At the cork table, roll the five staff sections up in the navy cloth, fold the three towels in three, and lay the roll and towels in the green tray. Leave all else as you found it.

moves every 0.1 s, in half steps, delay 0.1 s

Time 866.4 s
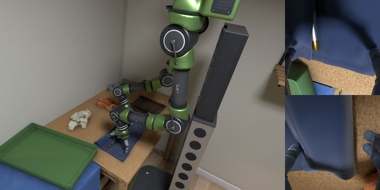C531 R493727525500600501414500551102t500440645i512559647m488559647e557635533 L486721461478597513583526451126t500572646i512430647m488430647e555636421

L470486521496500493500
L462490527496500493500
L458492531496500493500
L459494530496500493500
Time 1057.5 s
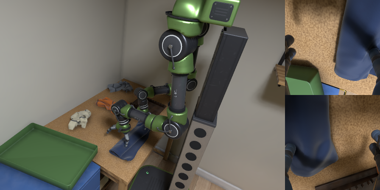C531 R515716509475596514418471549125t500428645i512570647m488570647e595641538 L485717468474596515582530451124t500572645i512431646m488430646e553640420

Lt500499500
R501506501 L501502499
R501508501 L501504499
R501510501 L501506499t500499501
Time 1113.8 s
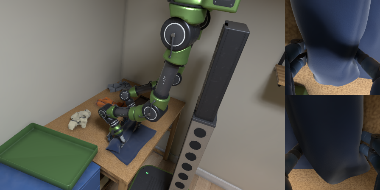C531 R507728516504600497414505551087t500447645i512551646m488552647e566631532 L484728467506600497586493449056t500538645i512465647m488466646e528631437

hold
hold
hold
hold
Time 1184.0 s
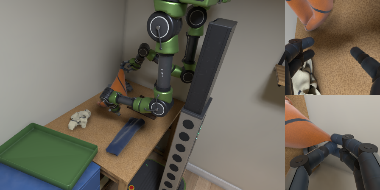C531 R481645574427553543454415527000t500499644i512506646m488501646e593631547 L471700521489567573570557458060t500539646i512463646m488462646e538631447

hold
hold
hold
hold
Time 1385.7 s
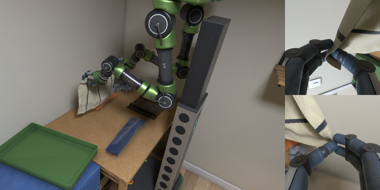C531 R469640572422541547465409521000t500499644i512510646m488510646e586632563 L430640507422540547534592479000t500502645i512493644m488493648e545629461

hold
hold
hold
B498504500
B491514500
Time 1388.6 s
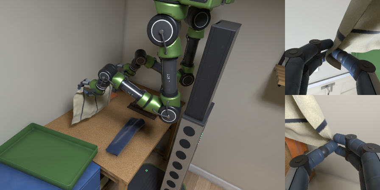C531 R470640545422541547465409521000t500499644i512510646m488510646e587632536 L431639480422541547535591479000t500502645i512493644m488493648e546629434

hold
hold
hold
hold
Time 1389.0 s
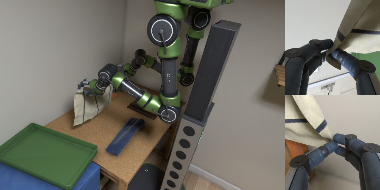C531 R470640545422541547465409521000t500499644i512510646m488510646e587632536 L431639480422541547535591479000t500502645i512493644m488493648e546629434

hold
hold
hold
hold
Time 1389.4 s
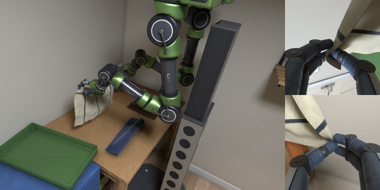C531 R470640545422541547465409521000t500499644i512510646m488510646e587632536 L431639480422541547535591479000t500502645i512493644m488493648e546629434

hold
hold
hold
hold
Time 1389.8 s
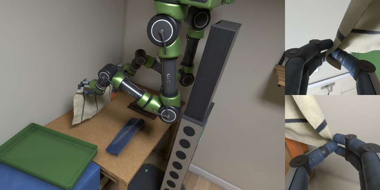C531 R470640545422541547465409521000t500499644i512510646m488510646e587632536 L431639480422541547535591479000t500502645i512493644m488493648e546629434

hold
hold
hold
hold
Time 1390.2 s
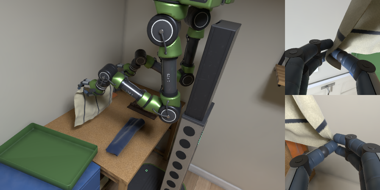C531 R470640545422541547465409521000t500499644i512510646m488510646e587632536 L431639480422541547535591479000t500502645i512493644m488493648e546629434

hold
hold
hold
hold
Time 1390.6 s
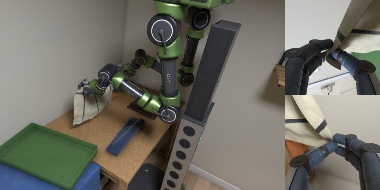C531 R470640545422541547465409521000t500499644i512510646m488510646e587632536 L431639480422541547535591479000t500502645i512493644m488493648e546629434

hold
hold
hold
hold
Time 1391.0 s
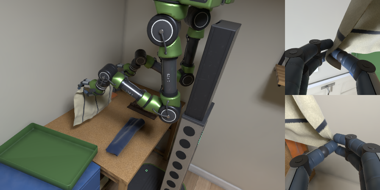C531 R470640545422541547465409521000t500499644i512510646m488510646e587632536 L431639480422541547535591479000t500502645i512493644m488493648e546629434

hold
hold
hold
hold
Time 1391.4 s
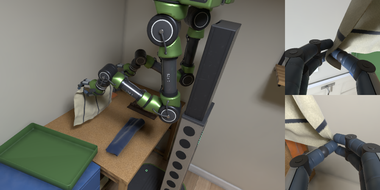C531 R470640545422541547465409521000t500499644i512510646m488510646e587632536 L431639480422541547535591479000t500502645i512493644m488493648e546629434

R499500504 L507500501
R492500511500498500500 L511502503500502500500
R480500523499496499500 L521504507500504500500
R470500533499494499500 L530506513499506499500
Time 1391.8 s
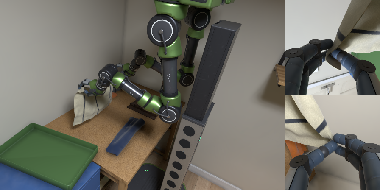C531 R469640546421541547465409521000t500499644i512510646m488510646e587632536 L431640480422541547535591479000t500502645i512493644m488493648e547629433

R461502540499492499500 L538508518499508499500
R454504544500492497500 L545510522499510499500
R449506543499490496500 L548512522499512499500
R446508540499490496500 L550514524499512499500
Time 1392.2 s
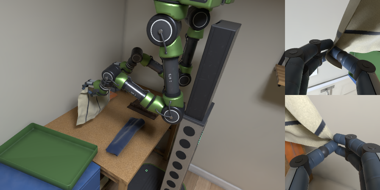C531 R463640552420542543463409520000t500499644i512510646m488510646e581632535 L437641483424542550535591477000t500502645i512493644m488493648e550627431

R446508537499490496500 L547514524500512500500
R448510533497490497500 L545514525500510500500
R448510530497490497500 L545516525499510499500
R449510526497490497500 L545516525499510499500
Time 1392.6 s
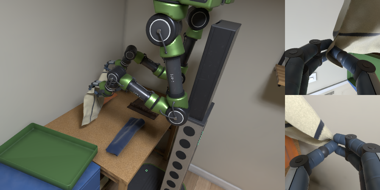C531 R453642558419544538460410518000t500499644i512510646m488510647e572632535 L445644487428542555534591474000t500502645i512493644m488493648e555625426

R451510524499490496500 L544516527500512497500
R449512523500490497500 L545518528500512497500
R446512517500488497500 L545516531499512499500
R441514512500488497500 L548518534497512497500
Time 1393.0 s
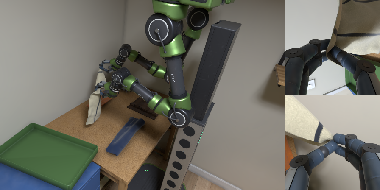C531 R444644563418547532457412517000t500499644i512510646m488510647e563630537 L452647492432544559533590472000t500502645i512493644m488493648e557624420

R436516502500488497500 L550518538497512497500
R432516495499488499500 L551518539497510497500
R431518488499488499500 L551518542497510497500
R431520482499486499500 L550520541497512497500
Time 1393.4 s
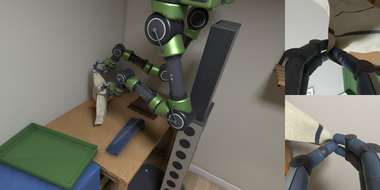C531 R433647564416548526454412514000t500499644i512510646m488510647e554628539 L460650498437546562533589468000t500502645i512493644m488493648e554622413

R436522476500486497500 L545522537497512497500
R440524472500486497500 L540524531497512497500
R450526471499486499500 L531526525497512497500
R460528469499488499500 L524528518497512497500
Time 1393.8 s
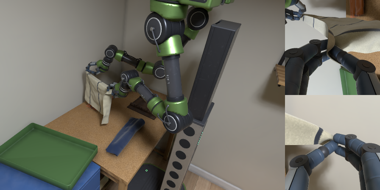C531 R421651560415549519452413510000t500500643i512510646m488510647e544624540 L468654505441548565532588464000t500502645i512493644m488493648e549622408

R474536469499490499500 L513534507494508494500
R483542469500492500500 L503540497493506493500
R489552469500494500500 L493548484490502490500
R490556470500494500500 L487556473487500490500
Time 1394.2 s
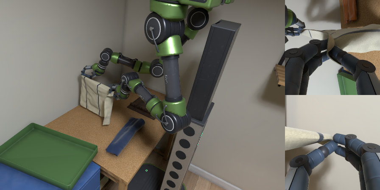C531 R415658555415550514450413508000t500500643i512510646m488510647e539622539 L470660507446551567532586460000t500502645i512493644m488493648e548623409

R491554472500494500500 L483556466487498490500
R494550472500492503500 L481552465489498492500
R494542469500492503500 L480546463491496492500
R496538470500492503500 L477544461493496493500
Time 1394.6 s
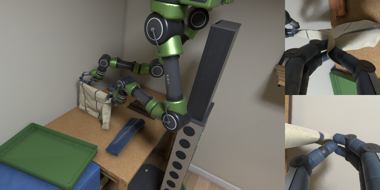C531 R413668549414550510451413506000t500500643i512510646m488510647e538622538 L467671501449560562538580454000t500502645i512493644m488493648e550624415

R496534470500492503500 L477540458491494494500
R497532472500492503500 L474538455491494494500
R497530472500492503500 L476538453490492493500
R498528470500492503500 L473538453491492492500
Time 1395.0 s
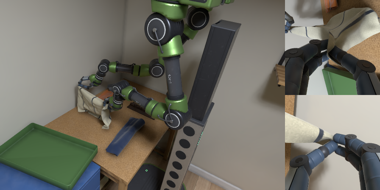C531 R411674544413548506452412503000t500500643i512510646m488510647e537621537 L462678494450564558542577452000t500502645i512493644m488493648e553625420

R498528470500492503500 L474538455490492493500
R497526472500492503500 L473538456491494494500
R497526472500492503500 L476540456490494493500
R498526473500494503500 L476542456491492492500
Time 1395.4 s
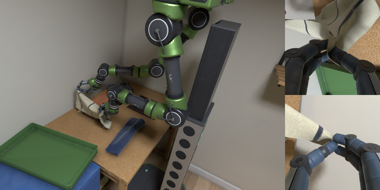C531 R411679539412547503453412501000t500500643i512510646m488510647e537621536 L458684487450569553547573450000t500502644i512493644m488493648e553626424

R498524473500494503500 L476542459490492490500
R498524473500494503500 L476542459490492490500
R498524473500494503500 L476542459490492490500
R500522475500494503500 L476542459490492490500
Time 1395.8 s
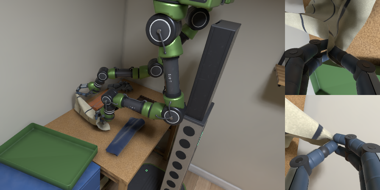C531 R409684534411545499455411499000t500500643i512510646m488510647e535620534 L453693479453575547554567448000t500502644i512493644m488493648e549628431

R500520477 L480540463490494490500
R503516480500496503500 L481534468490494493500
R501512484 L487526476491496494500
R501506490 L491516483
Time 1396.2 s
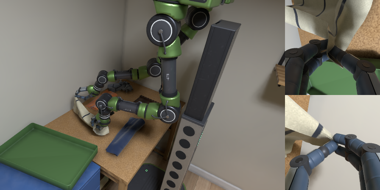C531 R409687530411545497456410498000t500500643i512510646m488510647e534619534 L449699473455579542559561447000t500502644i512492644m488493648e545629434

R501502496500498500500 L497508492497498497500
hold
hold
hold
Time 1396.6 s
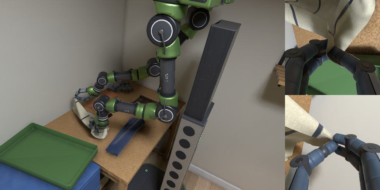C531 R409688529410544496456410498000t500500643i512510646m488510647e533619533 L448701471456581539561559447000t500502644i512492645m488493648e543630435

hold
hold
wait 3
R501496501 L506496503500498500500
R503492503 L506490506501494499500
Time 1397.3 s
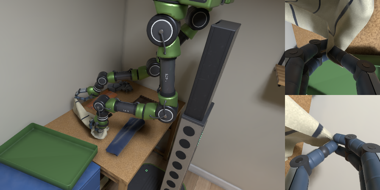C531 R409688529410544496456410498000t500500643i512510646m488510647e533619533 L448701471456581539561559447000t500502644i512492645m488493648e543630435

R500486506499498501500 L509480511503490494500
R500480508 L509472517507486490500
R499476513500496500500 L511464523508482486500
R499472513500496500500 L513458527510478484500
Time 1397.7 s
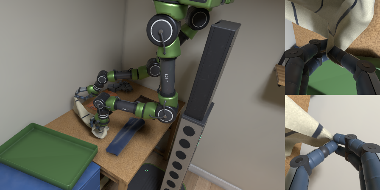C531 R409686530410544495456410498000t500500643i512510646m488510647e533619534 L449698473457582538566558452000t500502644i512492645m488493648e543630434

R499470513500496500500 L514456528510476484500
R497470514501496501500 L516456530510476484500
R499470516501496501500 L516456530510476484500
R499470516500496500500 L517458531511476483500
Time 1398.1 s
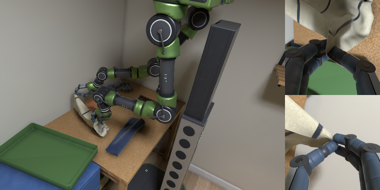C531 R408681532410544493456410496000t500500643i512510646m488510647e534620535 L451691477459583537577553466000t500502644i512492645m488493648e542630434

R499472516500496500500 L517458531511476483500
R499472516499494501500 L517460531511476483500
R499474516 L516460532511476483500
R500472517500496500500 L516462532511476483500
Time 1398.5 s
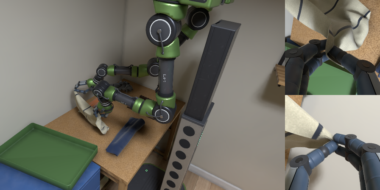C531 R407677535411544490456410495000t500500643i512510646m488510647e534620536 L454684483462585536586547481000t500502644i512492645m488494648e540630434

R500474517500496500500 L516462532511476483500
R501472516500496500500 L517462531510474484500
R500474514500496500500 L517464531510474484500
R501474516500496500500 L517466534513474484500
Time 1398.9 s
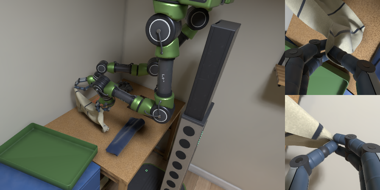C531 R407672537411544488456410494000t500500643i512510646m488510647e534620538 L456678488465587535592539497000t500502644i512492645m488494648e538631434

R500474517501496501500 L517468534513476484500
R500476517500496500500 L517468534514476483500
R500476517500496500500 L517468534513476482500
R500476517t500518489 L517468534511478480500
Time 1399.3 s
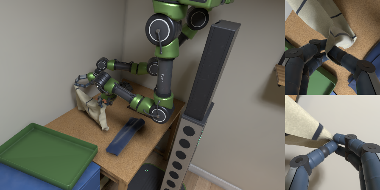C531 R406668540411544486456410493000t500500643i512510646m488510647e534620539 L459672494468587537595529514000t500501644i512492645m488494648e537631434

R502476518500496500500 L517468534510478479500
R502478518 L517470534510480476500
R502476518 L519470535510482476500
R503478517500496503500 L517470537508482475500
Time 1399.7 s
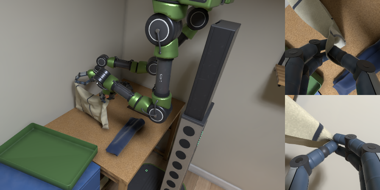C531 R406665543412544484456410492000t500500643i512510646m488510647e534619540 L461667500474589538595516527000t500501644i512492645m488494648e535631434

R503478517 L517470537507484476500
R504478518500496500500 L517472537506484475500
R502478518 L517474537507482476500
R502478518500498500500 L517474537507480476500
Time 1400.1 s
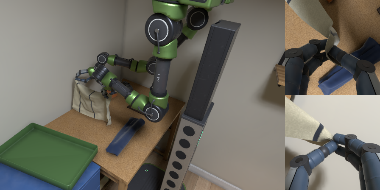C531 R406661546412544482457410491000t500500643i512510646m488510647e534619542 L464663506484591539593501537000t500501644i512492645m488494648e531632436

R503480520500498500500 L520474537508480477500
R506480520500496500500 L520474537508480477500
R506478520 L519476538510480479500
R504480518 L519476538510480479500
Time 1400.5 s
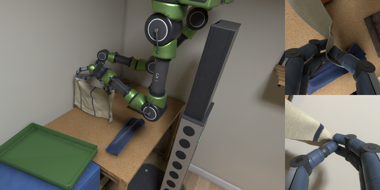C531 R407658550412544481457410491000t500500643i512510646m488510647e533619543 L467658513492591541587486548000t500501644i512492645m488494648e528632437

R503480520500498500500 L519478538510480479500
R504482521500496500500 L521478538508480477500
R506484520 L519480535510480479500
R504486516 L517484531507482482500
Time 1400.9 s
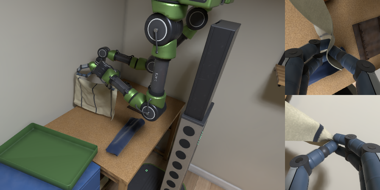C531 R407655553413544480457410490000t500500643i512510646m488510647e533618545 L470655520498589545578473557000t500501644i512492645m488494648e527632438

R503488511 L513488524506488486500
R504490507 L510492516504492490500
R504494504 L506494508
hold
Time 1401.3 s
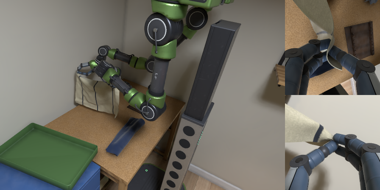C531 R407653555413544479457410490000t500500643i512509646m488510647e533618546 L472653524502588548571465561000t500501644i512491645m488494648e527632438

hold
hold
hold
hold
